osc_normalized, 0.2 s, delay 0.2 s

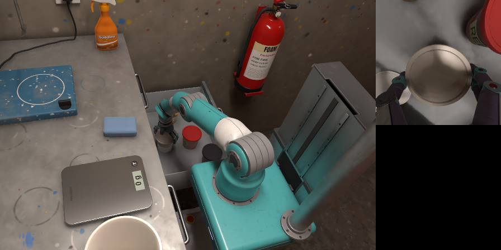R 130 -481 87, -12 -13 -98, -77 64 1, 88, tips 0 -53 123, 10 50 124, -10 49 124. Camera 454 404 1288, -28 -59 -76, -95 29 13

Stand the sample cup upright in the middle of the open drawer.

[0.000, 0.000, 0.000, 0.000, 0.000, 0.000, -0.38, 0.000, 0.000, 0.000, 0.000, 0.000, 0.000, 0.000, 0.000, 0.000]
